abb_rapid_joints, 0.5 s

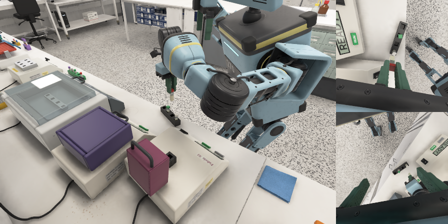R joints 154 5 -81 90 -46 100 -87, 295 48 391, 0 0 -100, 0 100 0, 110. L joints 119 34 -81 109 -78 101 17, 431 127 192, -1 0 -100, -87 -50 1, 13. Torso joints 455. Camera 513 783 612, -8 -77 -63, -99 12 -2
T_ROB_R: MoveAbsJ [153.7,4.9,-80.7,89.8,-46.2,100.2,-87.3], vmax, fine, tool0;
T_ROB_R: g_MoveTo 110.0;
T_ROB_L: MoveAbsJ [118.6,34.0,-80.8,109.2,-78.5,100.7,16.7], vmax, fine, tool0;
T_ROB_L: g_MoveTo 13.4;
Set_torso [455.1];

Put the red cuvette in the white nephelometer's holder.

T_ROB_R: MoveAbsJ [153.6,4.9,-80.8,89.9,-46.3,100.1,-87.3], vmax, fine, tool0;
T_ROB_L: MoveAbsJ [121.7,49.6,-80.8,107.9,-76.7,104.3,4.2], vmax, fine, tool0;
T_ROB_L: g_MoveTo 9.7;
